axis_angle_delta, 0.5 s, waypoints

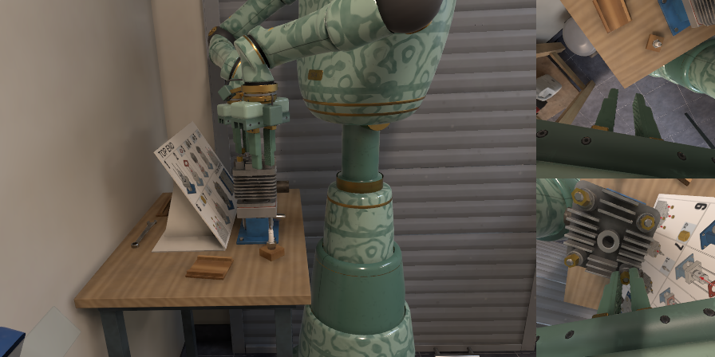R 275 -155 231, 0 -1 -100, 100 5 0, 12. L 352 127 271, 0 0 -100, -97 -24 0, 22. Base. Camera 692 831 485, -42 -85 -31, -89 46 -4

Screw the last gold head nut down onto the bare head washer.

right position: -0.1 -0.1 0.0; rotation: -0.01 -0.01 -1.00 22.1; gripper: 2.7
left position: 0.0 -0.1 0.1; rotation: 0.09 -0.19 0.98 0.3
base: 0.0 0.0 0.0
